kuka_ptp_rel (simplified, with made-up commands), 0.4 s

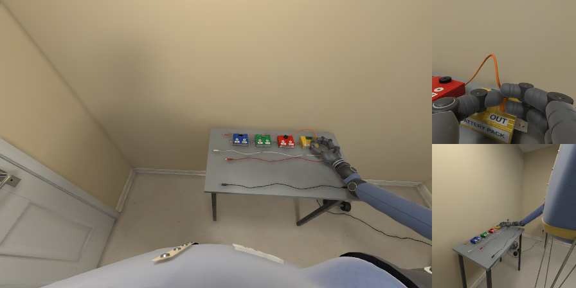R joints 18 59 -58 74 29 18 157, 835 -585 60, 94 31 -12, 31 -95 3, 0, tips 0 -12 160, 15 3 158, -15 12 162. Torso joints 872. Base. Camera 125 -2 900, 61 4 -79, 6 -100 0

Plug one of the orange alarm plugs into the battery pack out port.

PTP_REL {A1 -0.04, A2 0.16, A3 -0.04, A4 0.42, A5 -0.17, A6 -0.38, A7 -0.32}
GRIP(11.2)
SET_thumb({thumb_x 0.0, thumb_y -34.8, thumb_z 20.8})
SET_index({index_x 0.0, index_y 31.9, index_z 13.1})
SET_middle({middle_x 0.0, middle_y 32.8, middle_z 14.7})
